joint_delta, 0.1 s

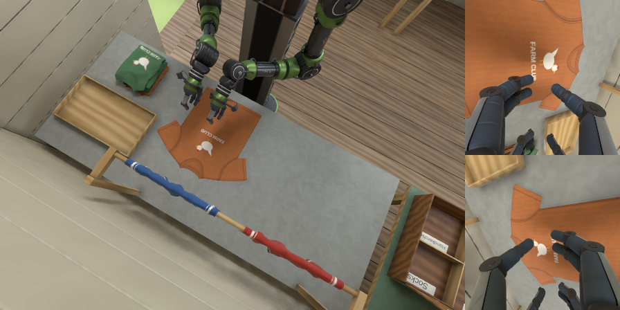R joints -29 -21 130 -35 -57 -141, 438 -112 167, 37 -1 -93, -93 7 -37, 27, tips 0 -22 145, 12 21 146, -12 22 146. L joints -44 -13 123 -41 -62 -138, 439 16 165, 37 0 -93, 93 -6 37, 28, tips 0 22 145, 12 -22 146, -12 -24 146. Torso joints 716. Base. Camera 781 250 1157, -23 -8 -97, -50 86 5

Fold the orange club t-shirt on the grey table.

R528571451545459465495t500504499i500497499m500497499 L588531479572498442495t500496499i500503499m500503499 B500500500
